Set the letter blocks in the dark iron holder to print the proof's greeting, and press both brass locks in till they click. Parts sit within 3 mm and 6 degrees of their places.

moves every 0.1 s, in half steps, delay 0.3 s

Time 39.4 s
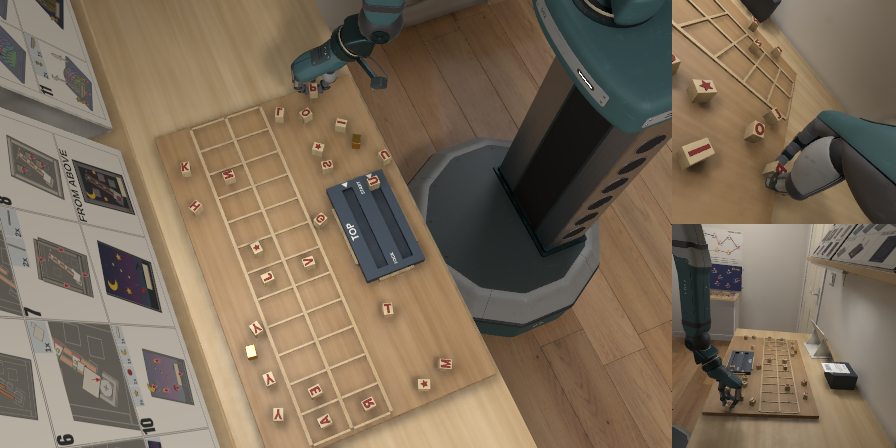C567 R495793444499599515401500488005t515533625i515561625m506544572e532652442

R501502504465548504500
R503504505464550508500
R503504505464552510500
R503504505464550514500
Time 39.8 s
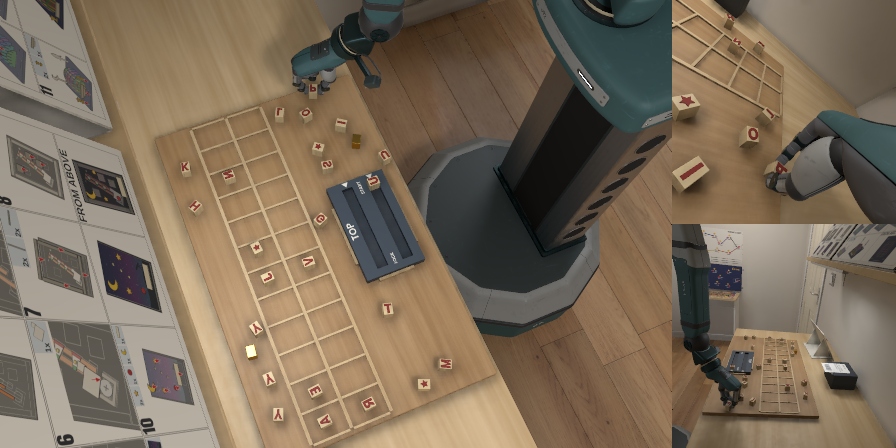C567 R495793443500600501400499508004t515533625i515561625m506544571e532653443

R503504503464548520500
R506506502463546524500
R506506502465542527500
R505506504468536528500
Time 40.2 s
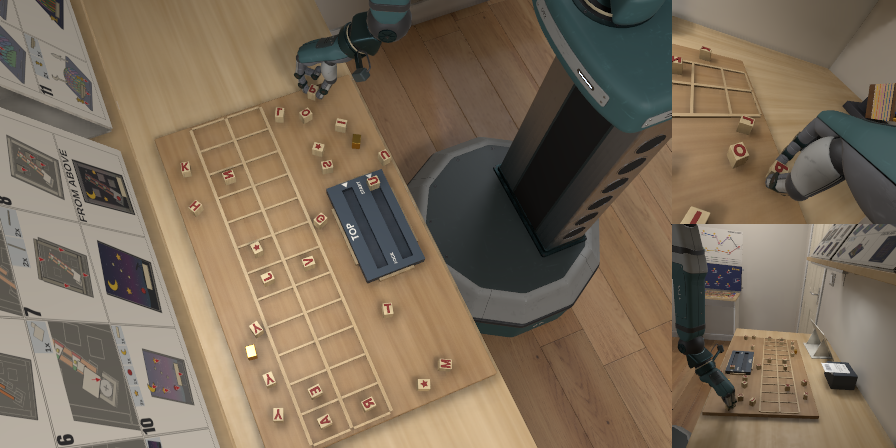C567 R495793443488596476410500544004t515533625i515561625m506544571e531656446

R505506504473528527500i500499499m500500499
R504504501485516516500t500501500i500499500
Rt500499500i500501500m500500501
R500500500499500502500t500496500i500503500m500500501
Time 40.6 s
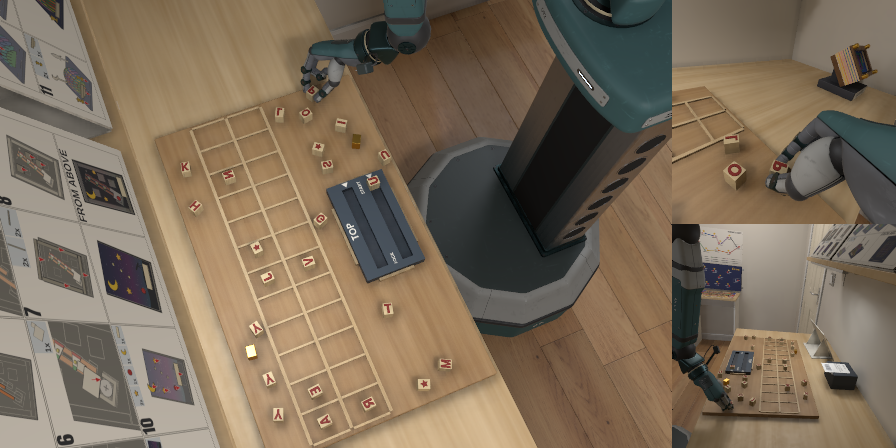C567 R495794443461583460428500570004t515533625i515561625m506544571e528665447

Rt500495500i500505500
Rt500492500i499508500m500500501
Ri499505500m500500502
Ri500503500
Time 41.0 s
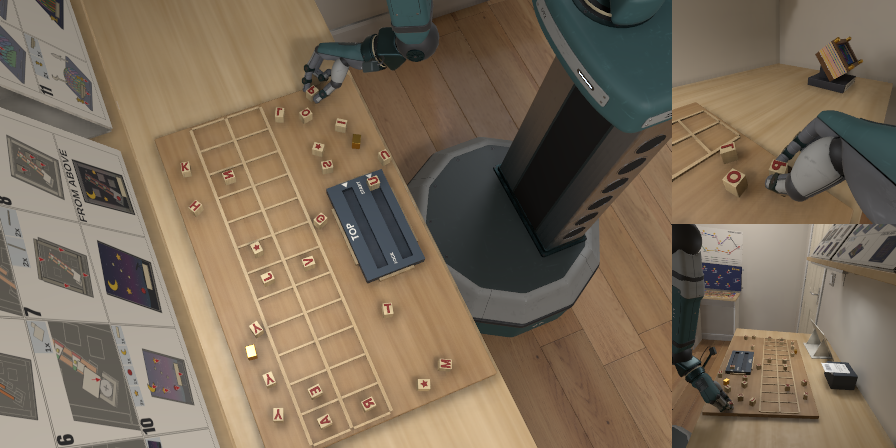C567 R495794443452577457433500575007t515532625i515562625m507544572e527669448

hold
hold
R500498500t501498500i500502500m500500501
R498484499504496495500
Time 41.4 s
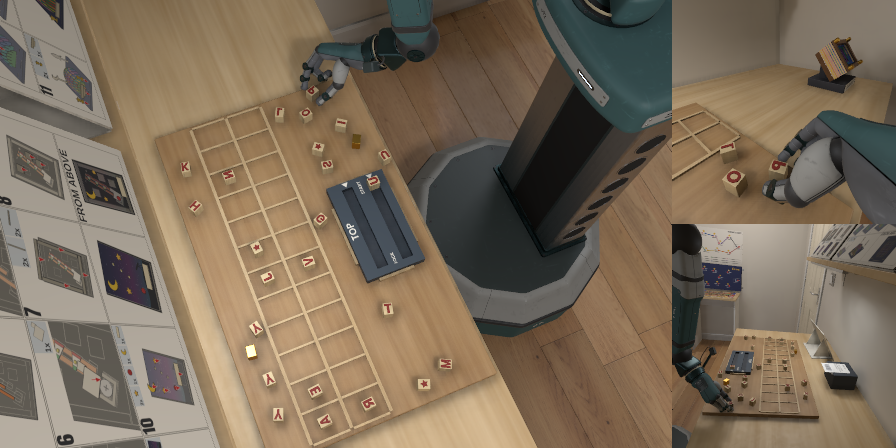C567 R495794443452577457433500575018t515524625i515569625m507544573e527669448

R496472499510490488500i500501500
R494474498524476478500
R493484496534462471500
R491490495540454471500
R493490496540450473500
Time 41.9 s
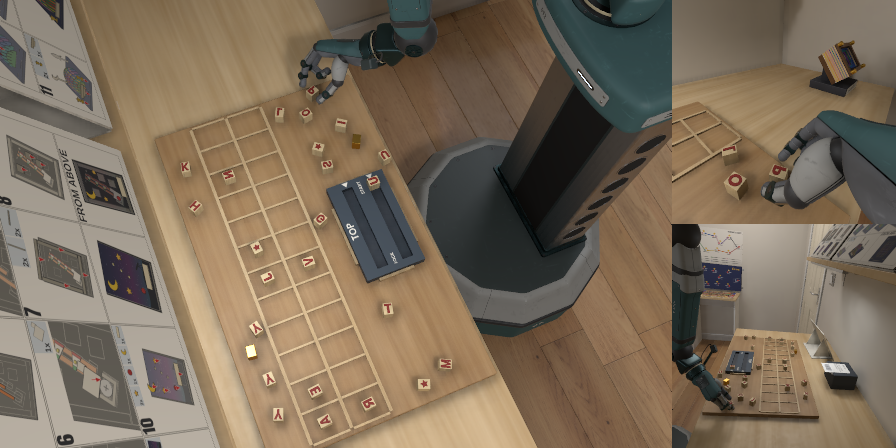C567 R495791443456580459431500572020t515523625i515571625m507544574e529664447

R494490494541446477500
R496492492541444483500
R497494491541442490500
R497494491540442493500
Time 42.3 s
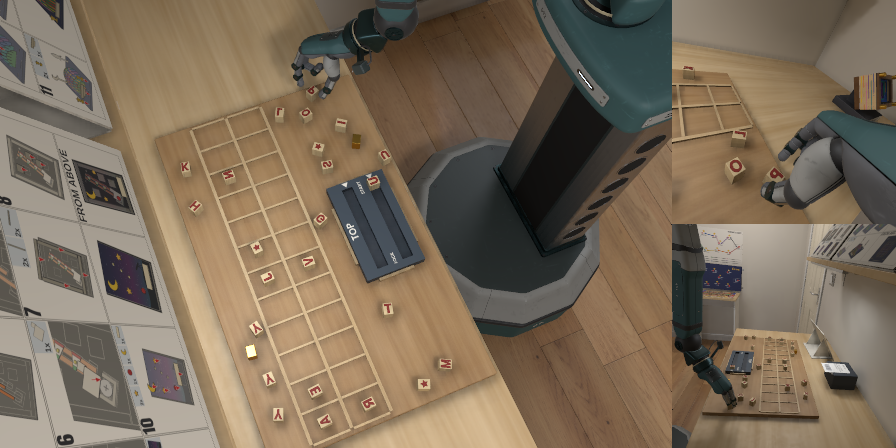C567 R494789443485596474412499547020t515522625i515571625m507544574e533652446

R500496492540442498500
R502496492541442502500
R502498492542444507500
R505498491543446511500
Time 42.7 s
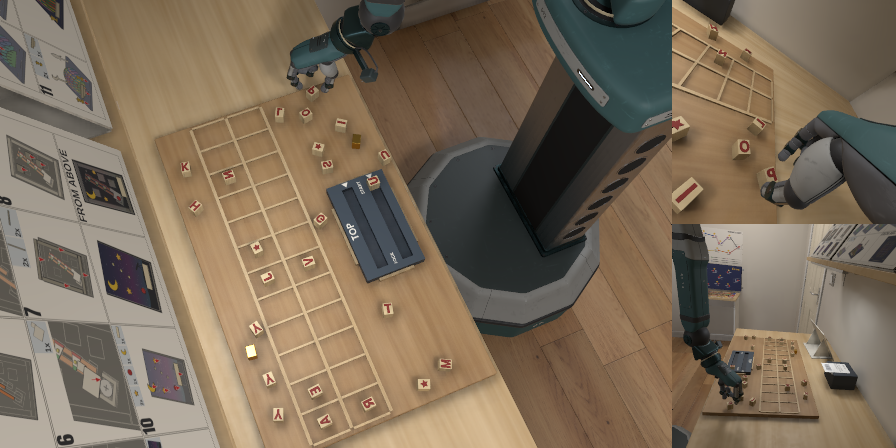C567 R494788442499600502400499506020t515522625i515571625m507544574e534648443

R507498492543448517500
R508500494542452521500
R506504495535462521500
R505506497528472519500
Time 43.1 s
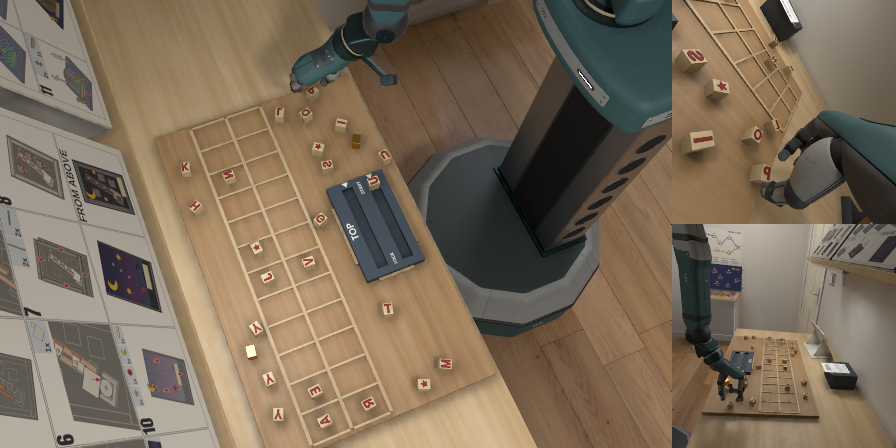C567 R494787442488594531407500464020t515522625i515571625m507544574e534648439

R503506499515486511500
hold
R500500500
R500500500500500500500
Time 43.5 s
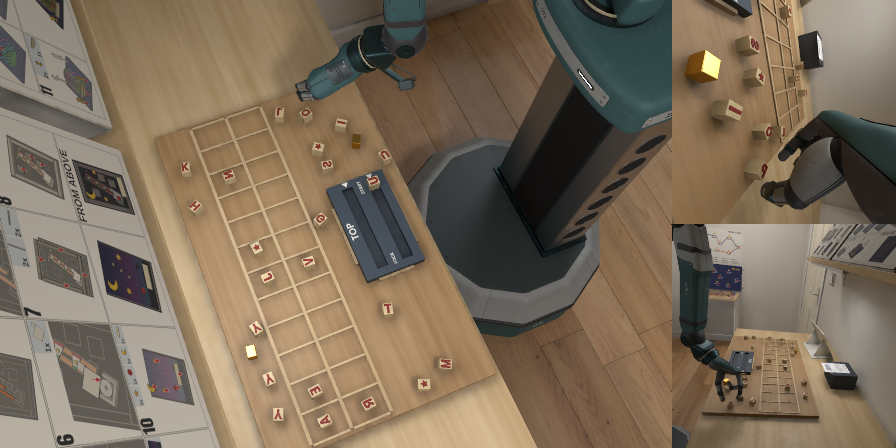C567 R495787442463580547421500438020t515522625i515571625m507544574e531654437

R500502500
R502512501503498503500
R504522501505496506500
R504524499505496504500
R503520499t500507500i500495500
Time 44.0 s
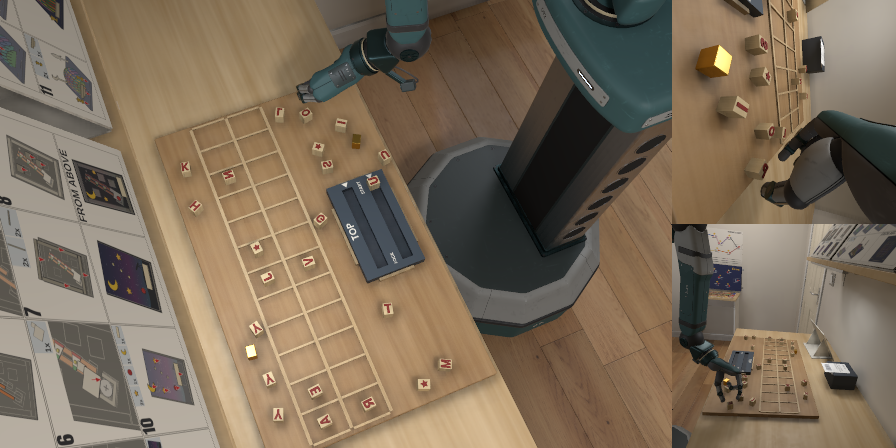C567 R495787442461578548422500437020t515522625i515571625m507544574e531656437

R500512500
Ri500495500
Rt500505500i500495500
Rt500505500i500495500
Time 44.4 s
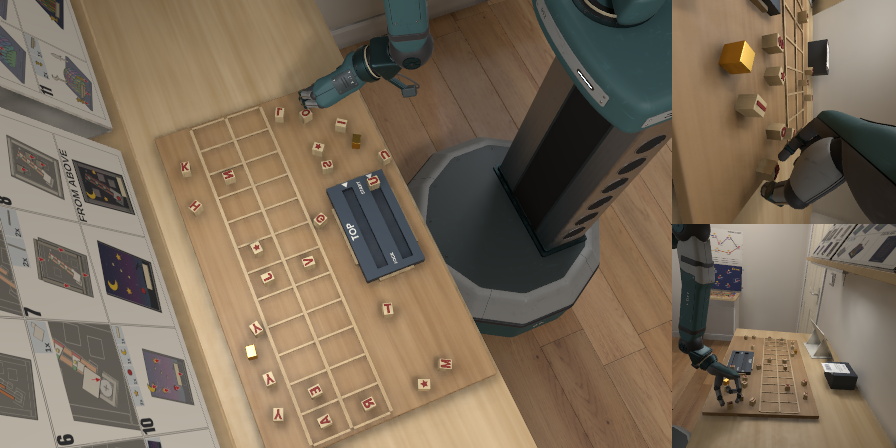C567 R495792442458576550424500435018t516524625i515570625m507544574e529661437

Rt499505500i500495500
Rt500502499i500498499
Rt500503499i500497499m500500498
Rm500500497
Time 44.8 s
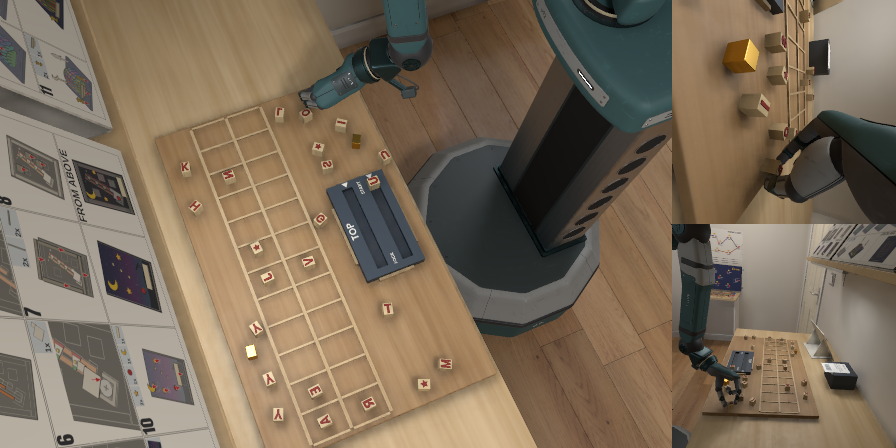C567 R495792442458576550424500435008t516531625i515564626m507544574e528662437

hold
R500500500498502499500m500500498
R500500500492508493500
R497498501483516486500
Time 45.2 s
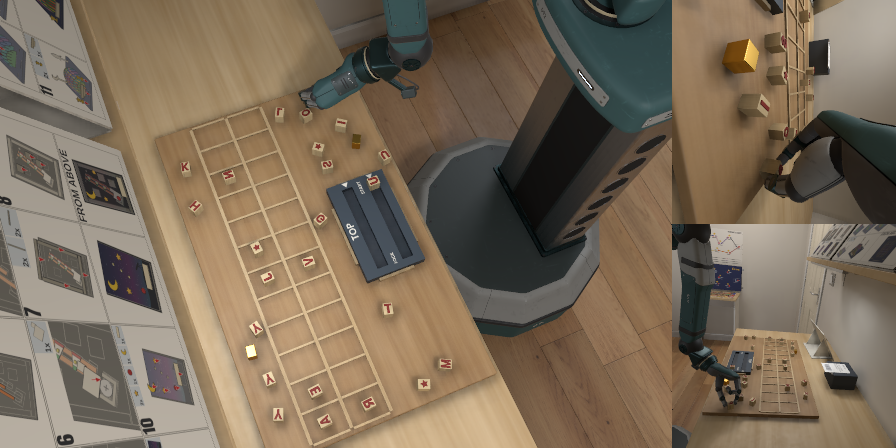C567 R495792442458576550424500435008t515531625i515563626m507544573e528662437

R496498501476524482500
R496496501470530480500
R496496501470532482500
R496498501471534485500
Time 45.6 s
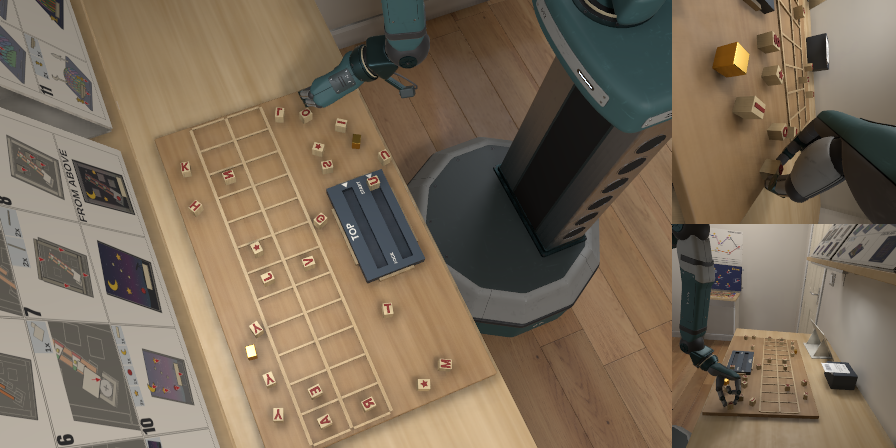C567 R495792442464581547420500439008t515531625i515563626m507544571e529660437

R495498503470536489500
R497498503471536491500
R499500504473536492500
R497500503473538494500
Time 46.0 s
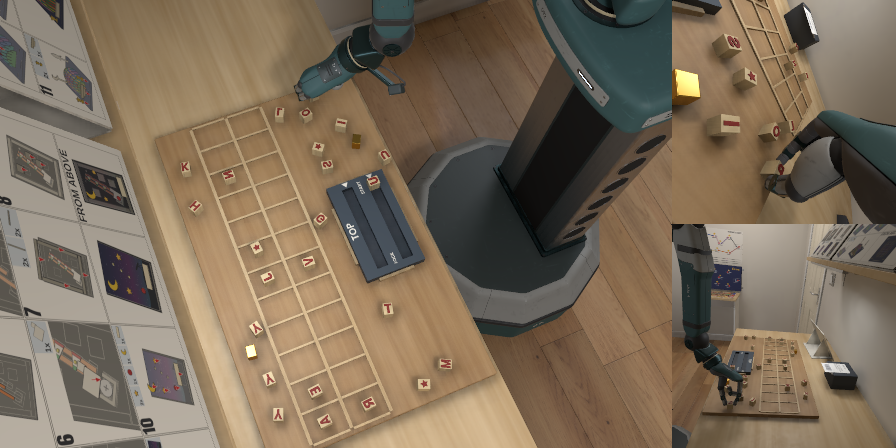C567 R495792441485593533409500459008t515531625i515563626m507544571e531654439

R497500503471538497500
R499500504473538500500
R501500504473538500500
R501500504472538502500
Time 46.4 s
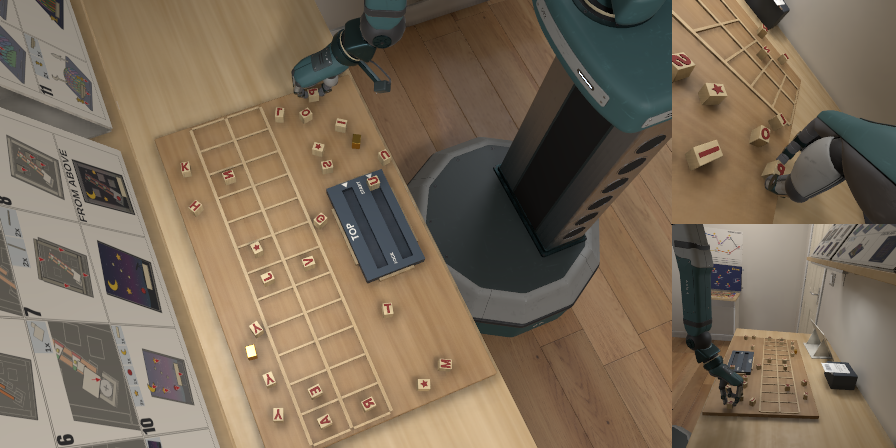C567 R495792441498599515401500486008t515531625i515563626m507544571e532652441

R501502504474538504500
R501502503475536507500
R501502503477532507500
R503498503481526507500
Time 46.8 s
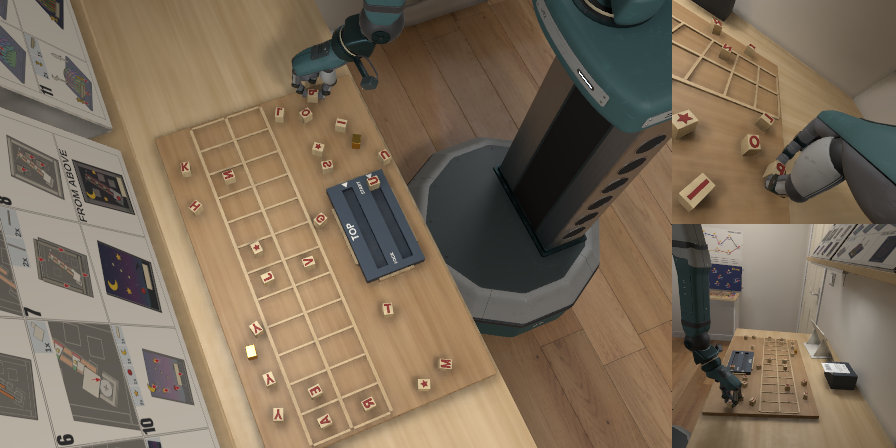C567 R495792441499600495401500515008t515531625i515563626m507544571e532653443

R504478499
R507458490499500502500
R520456462504486499500
R535466435508474496500
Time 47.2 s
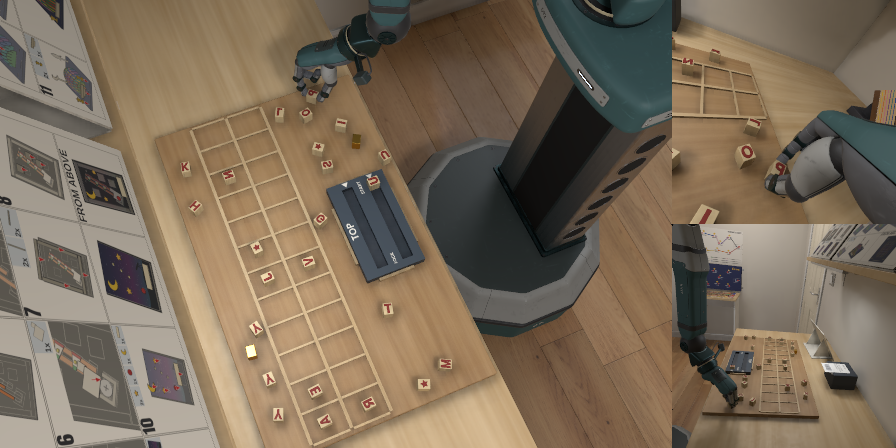C567 R495792441491597479408500539008t515531625i515563626m507544571e532654444

R542476417509466497500
R547484410509464497500
R550488407509462499500
R550492405509460499500
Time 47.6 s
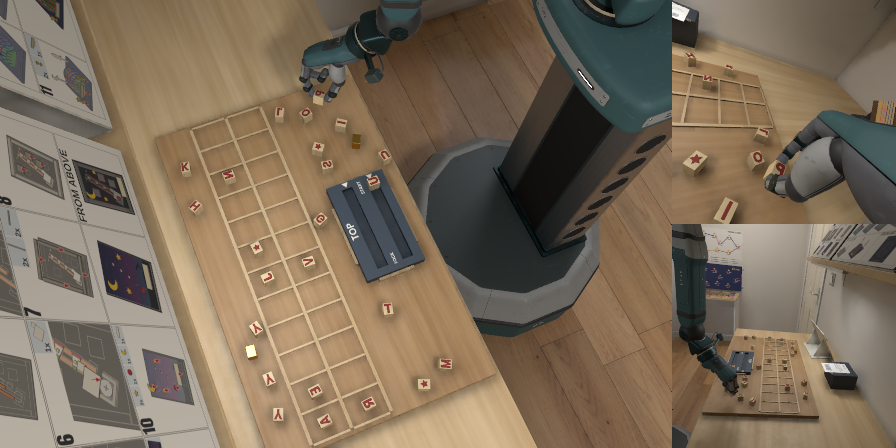C567 R499784434493598480405499530008t515531625i515563626m507544571e535646439

R551498403509460499500
R551504403508460500500
R550510405508458500500
R549512408508460500500
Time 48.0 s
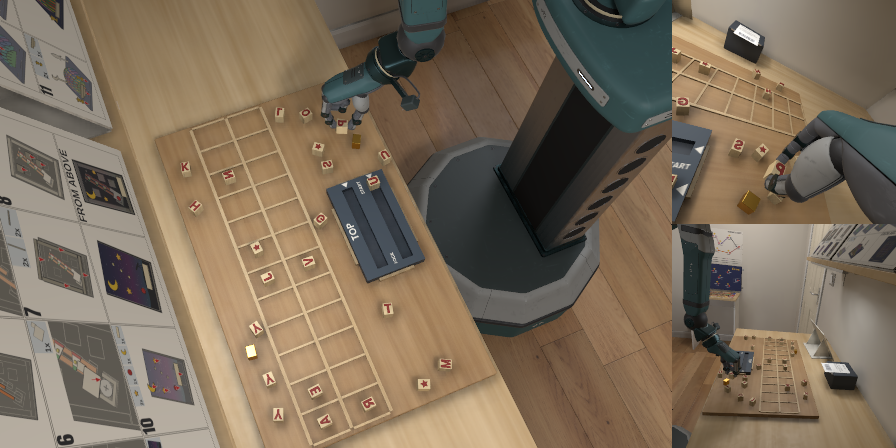C567 R510781415499599486400499503008t515531625i515563626m507544571e539642426

R541512423506468502500
R530512442504476501500
R516508467502486501500
Rt501503499
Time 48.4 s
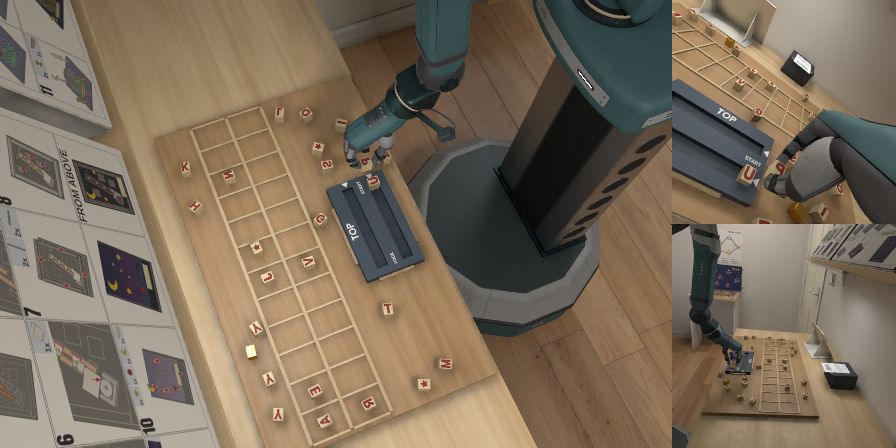C567 R520783397502600493404500473008t515531625i515563626m507544571e542643410

R504500495
hold
hold
hold
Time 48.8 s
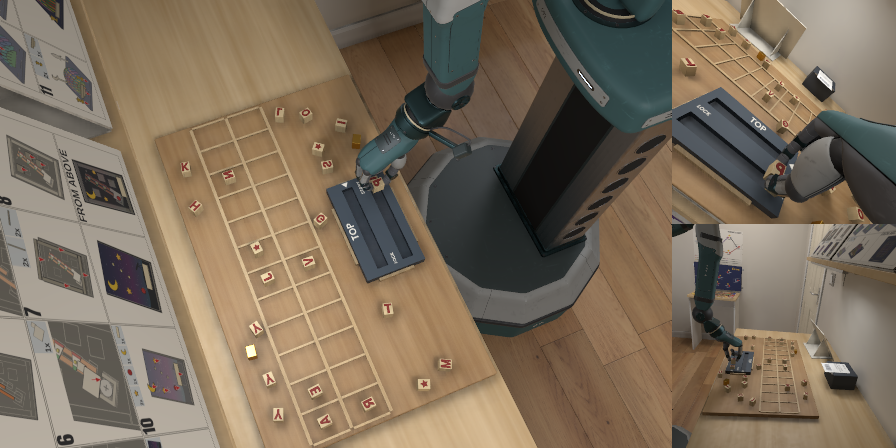C567 R524785389501600495408500462008t515531625i515563626m507544571e544644404

R501508498
R501514498
R501516498
R500514500
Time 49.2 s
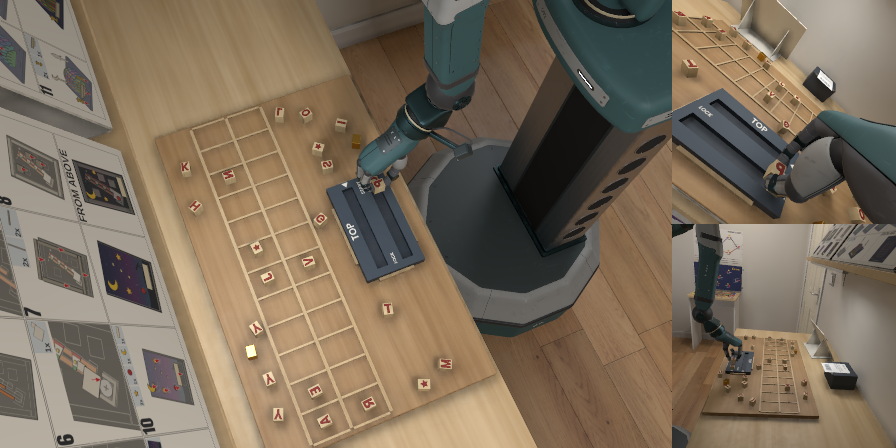C567 R525784389502600495408499462008t516531624i515563626m507544571e544644404

R502510501
R500508500
R500506500
R500508500
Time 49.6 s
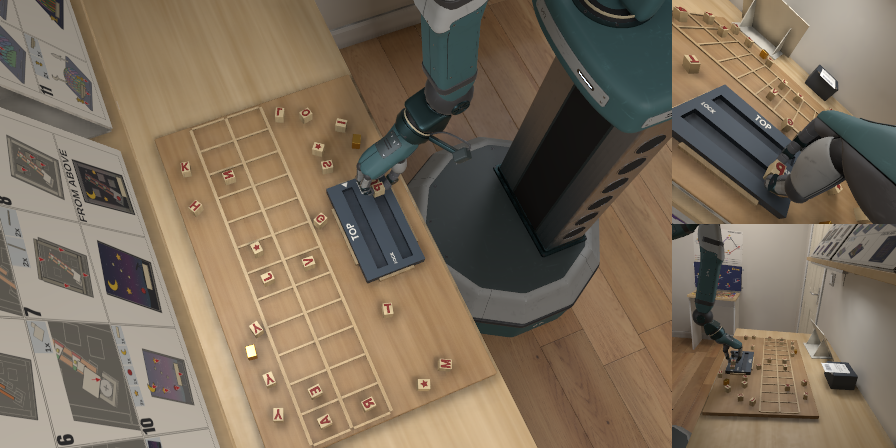C567 R525788389502600495408500462008t516531624i515563626m507544571e542648403

R499510502
R499510502
R499506504502498501500
R498502506
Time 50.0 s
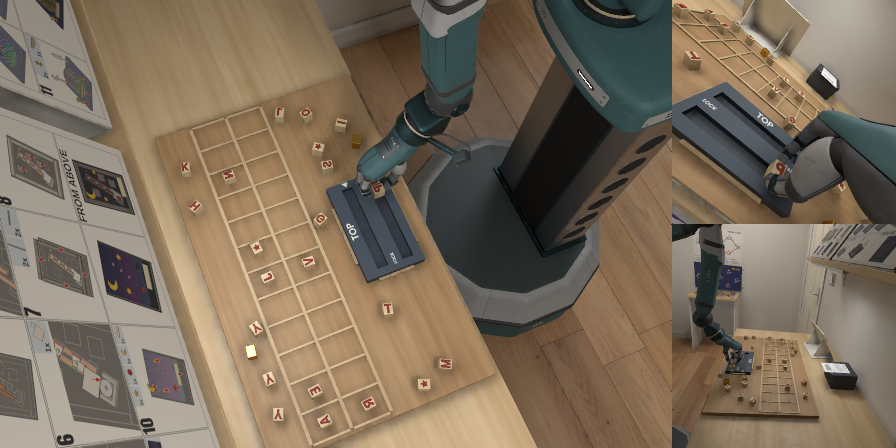C567 R525789389502600495408500462008t516531624i515563626m507544571e541649402

R498502506
R499502504500500500500t500502499i500498499
Rt500501500i500499500
R499502502500500500500t500499500i500501500
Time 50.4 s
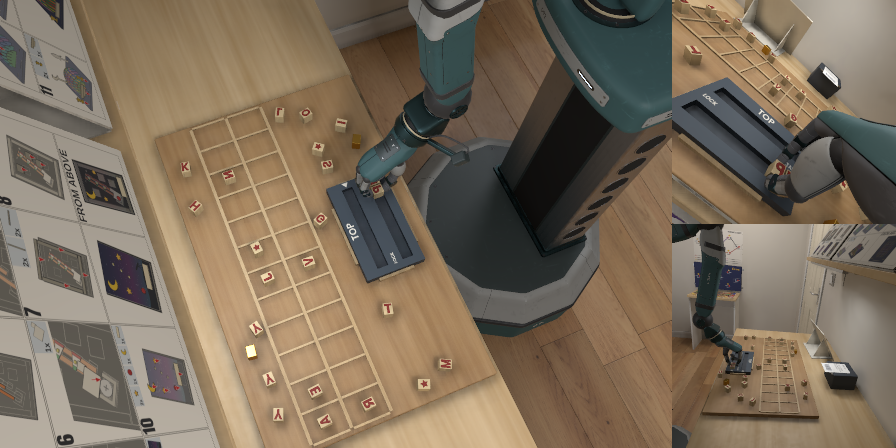C567 R524791389501600496408500461008t516531624i515563626m507544571e541651402

Rt500497500i500504500
Rt500495500i500506500
Rt500493500i500507500m500500502
Rt499493500
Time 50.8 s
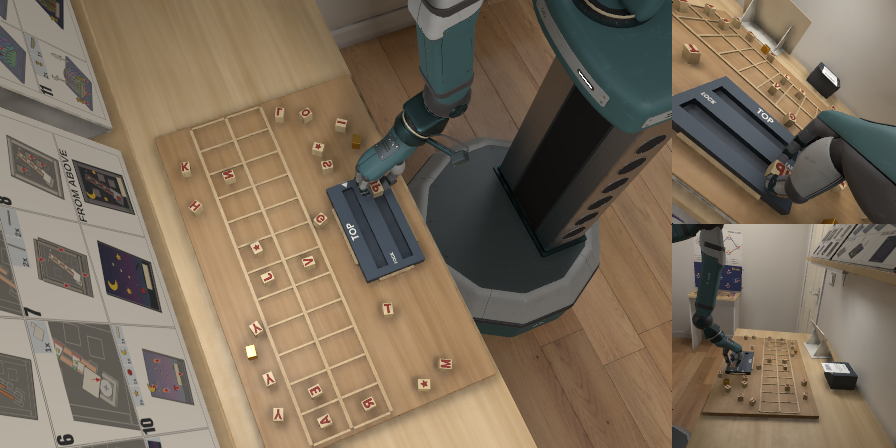C567 R524791390501600496408499461008t516531625i515563625m507544571e540651403

hold
Rt499496500i499502500m499500502
hold
Rt500502500i500499500
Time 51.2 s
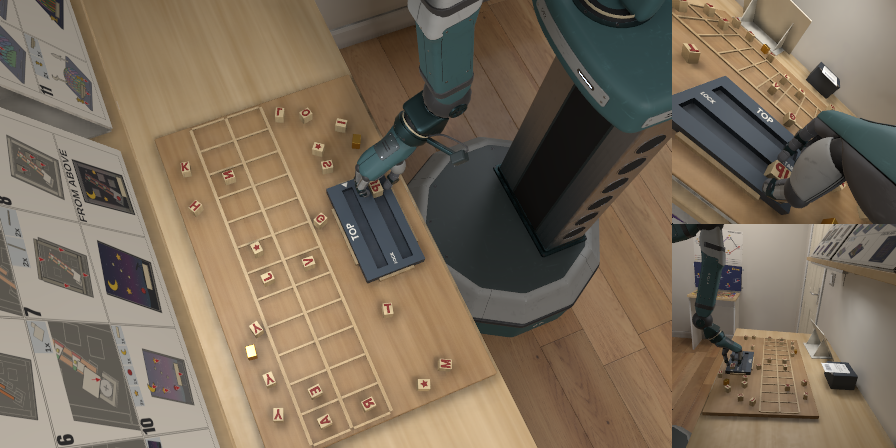C567 R524791390501600496408499461017t516525624i515569625m507544572e540651403

Rt500504500i500498500m500500498
Rt500504500
R501498498m500500497
R500480492502496501500t500503500i500499500
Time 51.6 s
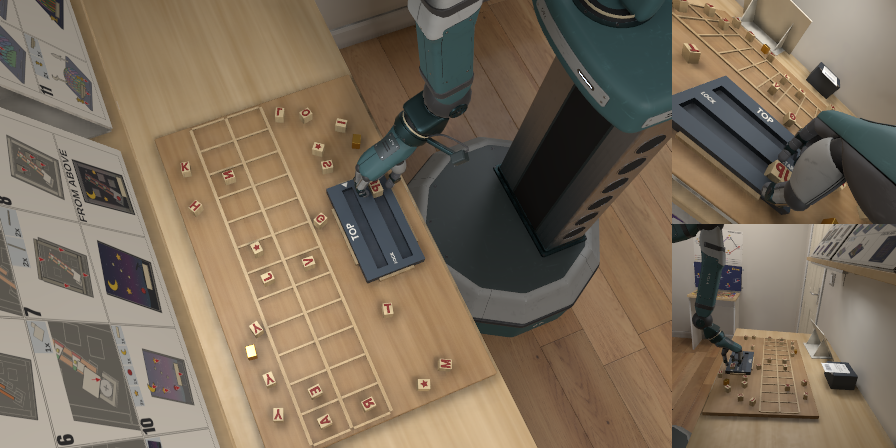C567 R524791390501600496408499461019t515523624i515570625m506544574e540651403

R503464478504488501500i500499500
R510468442507472504500t500501500
R518482409511458505500t500499500i500501500m500500502
R519488393510454507500t500497500m500499503
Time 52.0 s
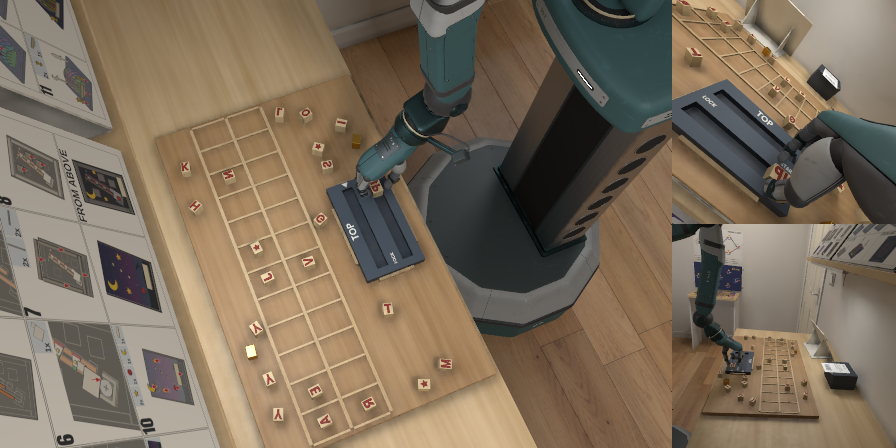C567 R524788389501600497409500459015t515526624i515568625m506544571e541649403

R522488389510454507500m500500503
R524484390510454509500
R526484389509454511500
R527490387507458511500
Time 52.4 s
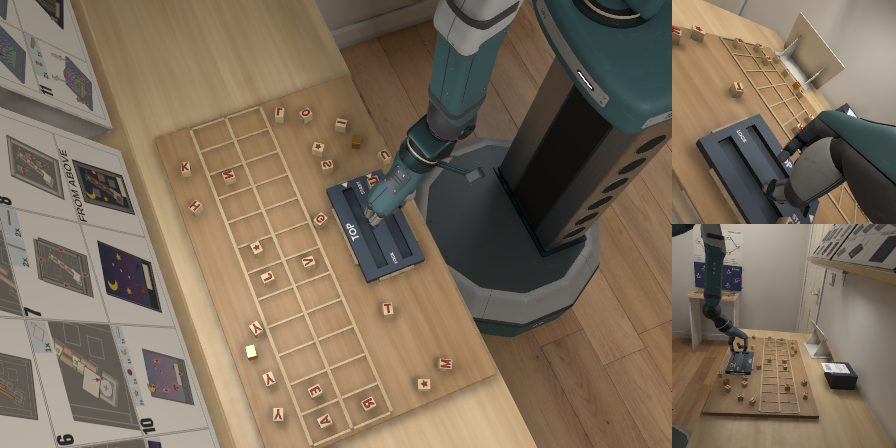C567 R527784371496600504425500434016t515525624i515569625m506543573e550644394

R526496389507460511500
R526502389507460513500
R525508391504462514500
R525512391502464513500
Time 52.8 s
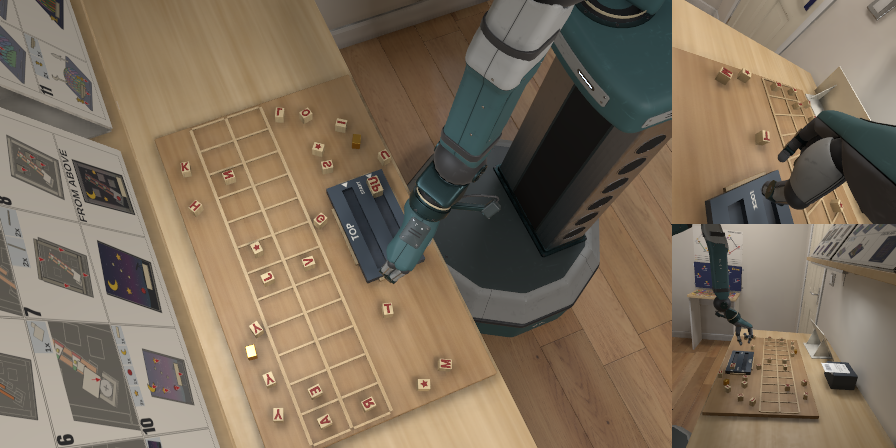C567 R532781347486599508450500413018t515524624i515569625m506544574e560642384

R527516393504464514500
R526516395502466515500
R525514399500468515500
R520512420500476513500
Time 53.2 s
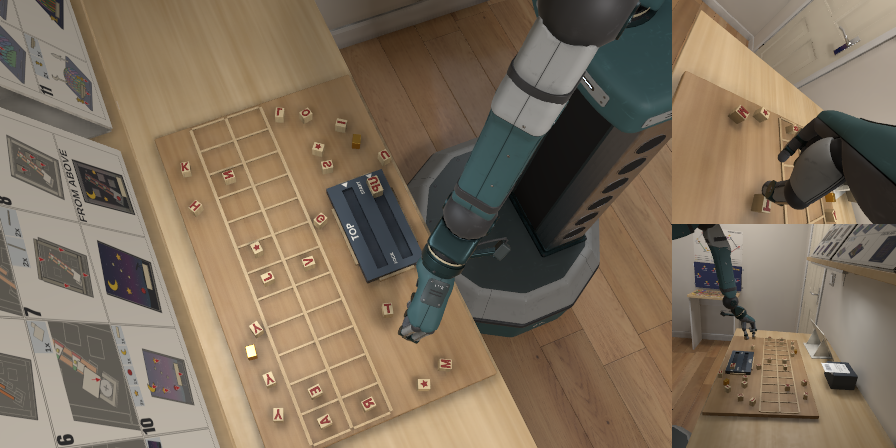C567 R536783324474596507476501403018t515524624i515569625m506544574e567647374

R515512444500484508500
R509508471499492504500
R505504491
hold
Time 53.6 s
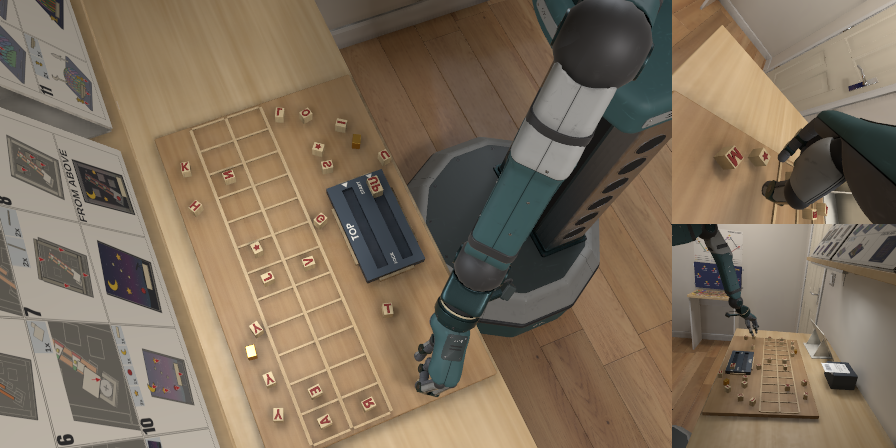C567 R540786305464593502497501400018t515524624i515569625m506544574e573655367

hold
hold
hold
R501512498499500502500
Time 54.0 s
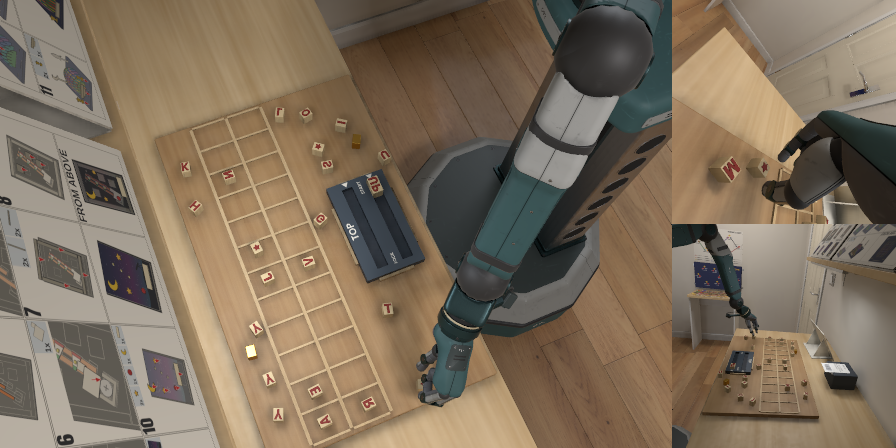C567 R541787303463593501499501400018t515524624i515569625m506544574e574657365

R501522496497498501500
R501524496
R500520500500500500500t500505500i500496500
R500512500
Rt500505500i500496500
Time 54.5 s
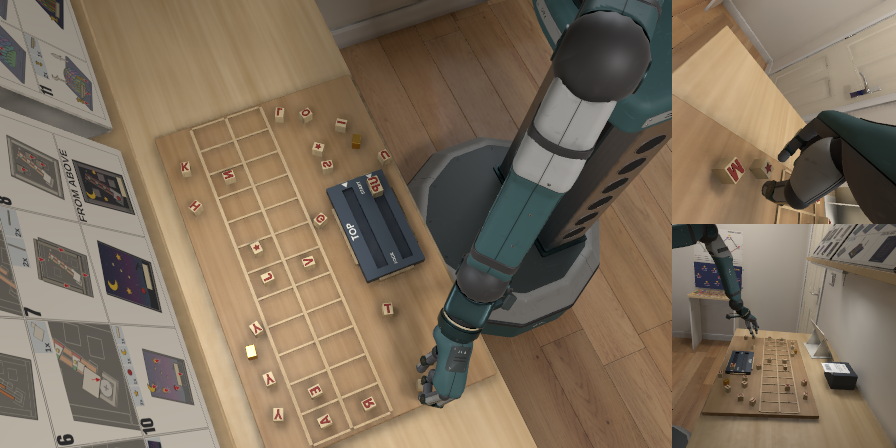C567 R541789302462593500500500400018t515524624i515569625m506544574e573660364

Rt500504500i500496500
Rt500504500i500496500
Rt500504500i500496500
Rt500504500i500495500
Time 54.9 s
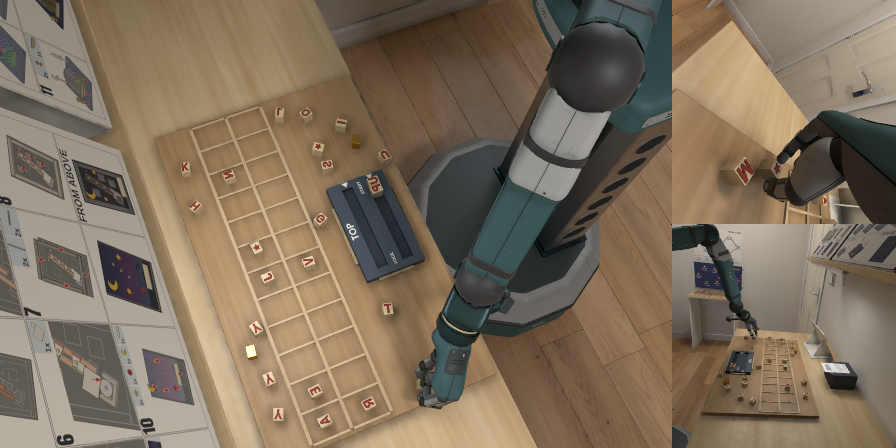C567 R541792302462593500500500400011t515529624i516566625m506544574e573662363

Rt500504500i500495500
Rt500502499i500498499
Ri500498499m500500498
R499498504m500500497
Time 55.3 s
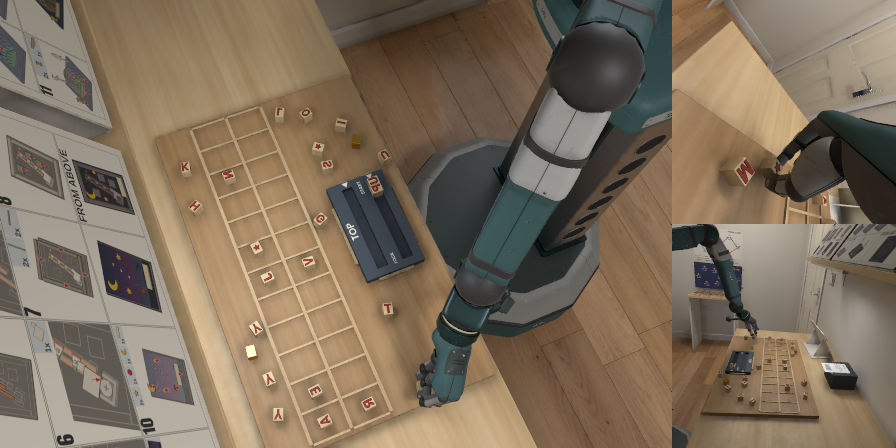C567 R541792302462593500500500400005t515533625i516562626m506544574e573662363

R495490511500502500500
R488486519500504500500
R485496522500504500500
R485508521500504500500
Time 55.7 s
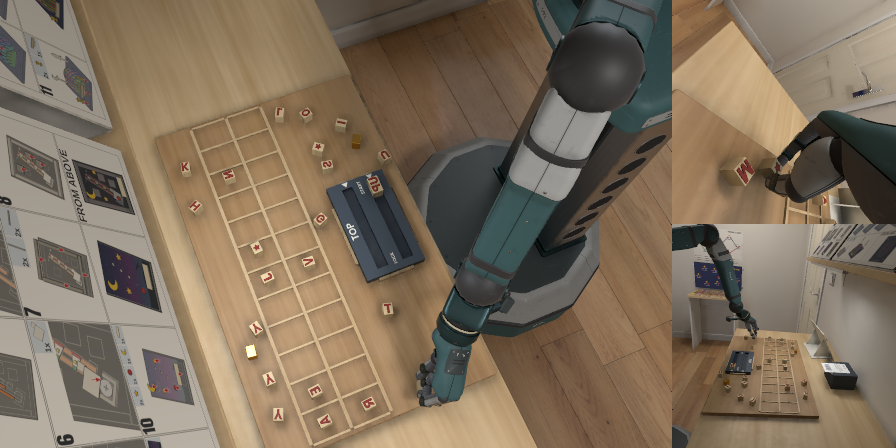C567 R541792302462593500500500400005t515532624i515561625m506544573e573662364

R490512512
R497508503499500502500
R499504502501490511500
R503504503500478521500
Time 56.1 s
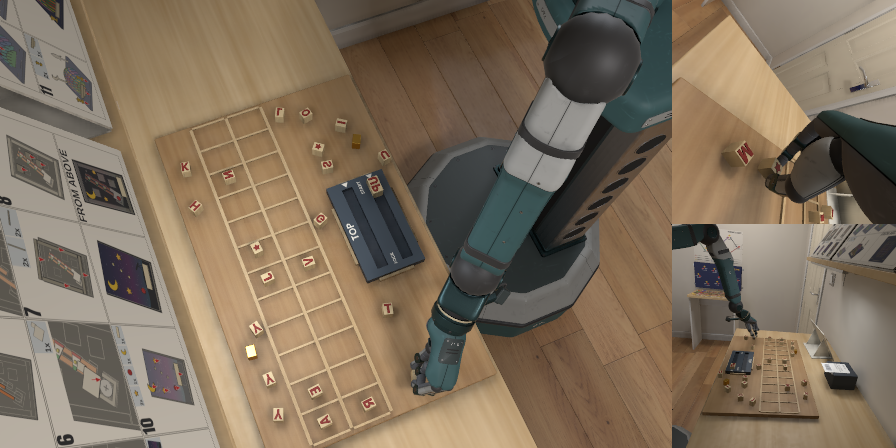C567 R538792307462593501497500400005t515532624i515561625m506544571e571660365

R503504503499472531500
R503506503497470537500
R503506503495474536500
R503506505492480531500m500500499
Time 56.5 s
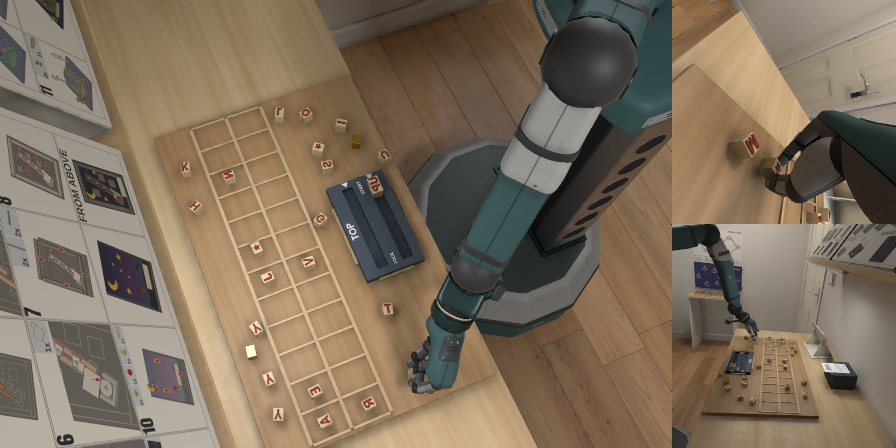C567 R538793307455589498504500400005t515532624i515561625m506544571e571662365

R501504503497488518500t500501500i500499500
Rt500499500i500501500m500500501
Rt500497500i500503500m500500501
R499500502t500495500i500506500
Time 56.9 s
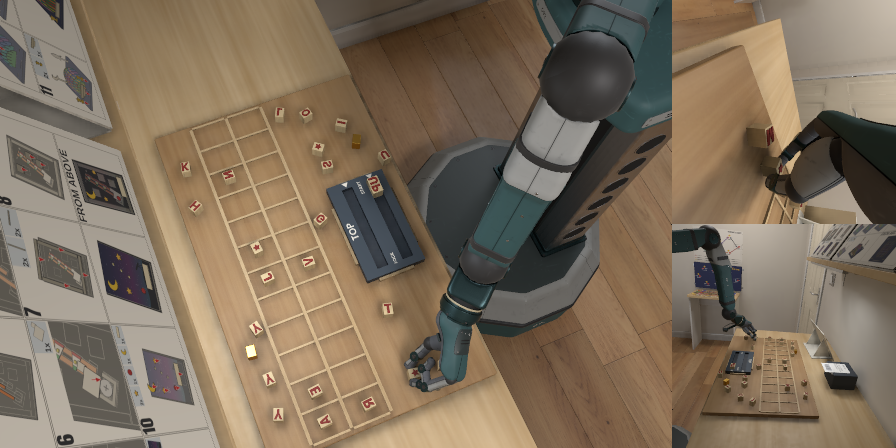C567 R538793307436575484524500403005t515533624i515561625m506544571e572666363

Rt500492500i499508500m500500501
Rt500495500
Rt500497500i500503500m500500501
Rm500499501
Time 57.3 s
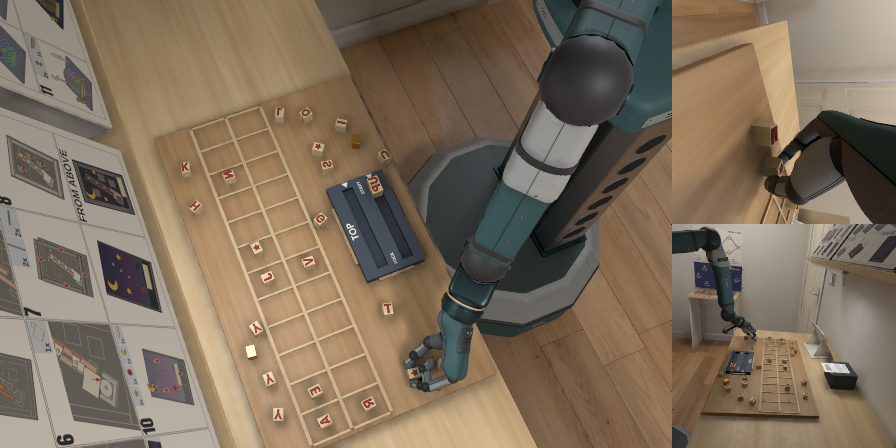C567 R538793307434573483526500403009t515530624i516564625m506544572e572667363

hold
R500496500t500498500i500502500m500500501
R498484499500504494500
R498470499503510484500
R494472498504524468500
